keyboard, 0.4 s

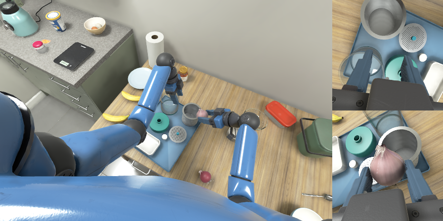R 194 724 379, -59 67 46, 71 15 69, 56. L 61 699 472, 29 94 -17, -38 -5 -92, 49. Base. Camera 917, 0 87 49, 100 0 0

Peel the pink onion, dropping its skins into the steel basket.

R> a19 f18 w40 i13 q4 j6 x40 L> d43 f4 w2 i1 e12 l2 x4
